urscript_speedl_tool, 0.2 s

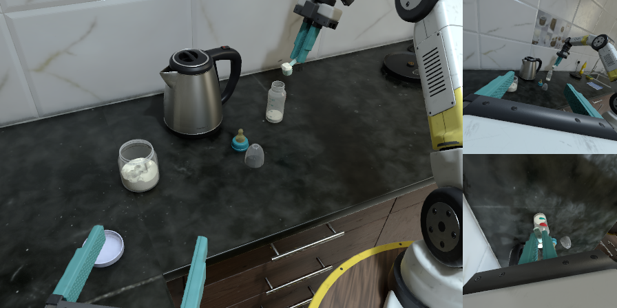R 194 540 983, -31 91 -26, 64 0 -77, 12. L -82 399 280, 12 12 99, 99 -2 -12, 110. Camera 712, 2 67 74, 100 -3 0

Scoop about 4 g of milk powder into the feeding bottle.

speedl(in_tool([0.049, 0.000, -0.028, 0.04, 0.04, 0.04]), a=5) # right
rq_move(255) # right
speedl(in_tool([0.000, 0.000, 0.000, 0.00, 0.00, 0.00]), a=5) # left
rq_move(0) # left
